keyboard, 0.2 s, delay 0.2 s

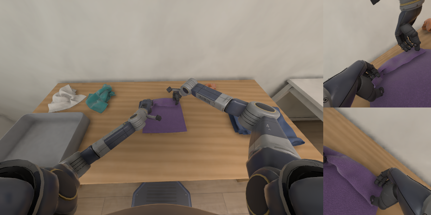R 102 591 523, -8 99 -11, -14 10 98, 34, tips 15 22 124, 21 71 125, 4 71 125, -13 72 122, -28 74 109. L -74 593 463, 13 89 44, -6 45 -89, 30, tips 15 -24 124, 21 -69 125, 4 -69 125, -13 -69 122, -28 -71 109. Base. Head 0 52. Camera 1428, 0 79 62, 100 0 0

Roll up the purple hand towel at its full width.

R> a1 f1 x1 L> x1 middle 1 -2 0
